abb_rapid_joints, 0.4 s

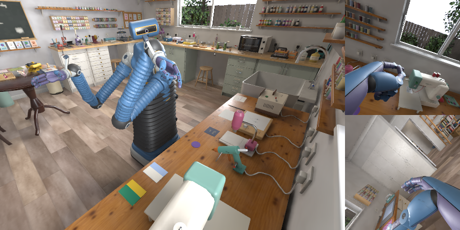R joints 51 15 -23 124 21 -63 114, 752 3 364, 41 91 6, 91 -41 -9, 116, tips 15 -27 139, 23 111 142, 6 111 142, -11 111 137. L joints 74 1 30 132 -58 -101 45, 524 636 435, 78 38 -50, 46 -89 4, 0, tips 35 -90 107, 30 -118 142, 5 -30 68, -9 -29 61. Torso joints 231. Camera 928 1047 661, -64 -55 -54, -66 75 1
T_ROB_R: MoveAbsJ [51.3,15.3,-23.3,123.6,20.7,-63.1,114.2], vmax, fine, tool0;
T_ROB_R: g_MoveTo 116.2;
T_ROB_R: Set_thumb [15.0,-27.0,138.7];
T_ROB_R: Set_index [23.0,110.7,142.2];
T_ROB_R: Set_middle [6.1,110.9,142.1];
T_ROB_R: Set_ring [-10.6,111.5,137.5];
T_ROB_L: MoveAbsJ [73.7,1.3,30.3,132.4,-57.8,-100.8,44.8], vmax, fine, tool0;
T_ROB_L: g_MoveTo 0.0;
T_ROB_L: Set_thumb [34.6,-90.0,106.8];
T_ROB_L: Set_index [29.7,-118.5,142.3];
T_ROB_L: Set_middle [5.3,-30.4,67.5];
T_ROB_L: Set_ring [-8.9,-28.8,61.4];
Set_torso [231.3];

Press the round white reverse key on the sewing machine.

T_ROB_R: MoveAbsJ [51.2,15.3,-23.3,123.6,20.7,-63.0,114.2], vmax, fine, tool0;
T_ROB_L: MoveAbsJ [61.0,5.0,27.6,126.0,-59.0,-95.4,47.3], vmax, fine, tool0;
T_ROB_L: Set_thumb [34.8,-89.9,106.7];
T_ROB_L: Set_index [29.7,-118.4,142.3];
T_ROB_L: Set_middle [5.3,-30.3,68.1];
T_ROB_L: Set_ring [-8.9,-28.8,61.3];
